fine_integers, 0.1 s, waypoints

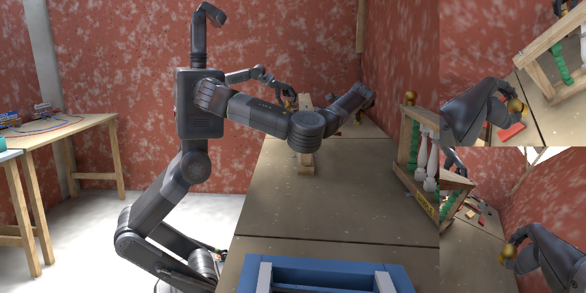R 618 -129 1000, 33 46 -82, 49 66 57, 30, tips 15 25 124, 23 70 126, 6 69 125, -10 43 56, -22 42 51. L 499 319 992, 23 -11 -97, -89 38 -25, 29, tips 15 -25 124, 24 -68 125, 6 -69 125, -10 -43 56, -22 -41 51. Base. Camera -127 -1299 1267, 15 95 -27, 98 -17 -6
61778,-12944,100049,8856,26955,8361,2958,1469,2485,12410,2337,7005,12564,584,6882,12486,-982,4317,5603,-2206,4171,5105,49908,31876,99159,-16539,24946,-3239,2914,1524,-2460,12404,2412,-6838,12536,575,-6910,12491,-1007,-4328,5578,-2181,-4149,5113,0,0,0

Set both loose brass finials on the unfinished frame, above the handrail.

61762,-12727,100116,8981,26829,8327,1441,1668,4187,12011,2207,5983,12343,560,6198,12273,-990,4335,5578,-2176,4172,5103,49891,32079,99122,-16544,24962,-3255,1382,1624,-3960,12004,2271,-6024,12329,576,-6203,12265,-1022,-4358,5554,-2143,-4147,5115,1161,4012,-1070
